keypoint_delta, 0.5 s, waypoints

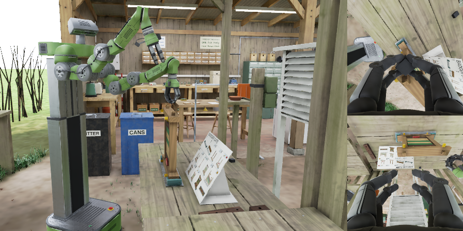R -77 -24 1523, 36 93 7, -15 -2 99, 31, tips 18 -24 147, 18 23 147, -18 24 146, -18 -24 147. L -7 236 1861, 1 100 0, 88 0 -47, 3, tips 19 9 145, 18 -10 145, -18 -10 145, -18 12 145. Base. Camera 1364, 0 18 98, 100 -1 0

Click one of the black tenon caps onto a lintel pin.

R500500501501499493500500502t500500500i500500500m500500500r500500500 L472487435493500500505500503t497471482i502545462m502545463r502455464 B500500500
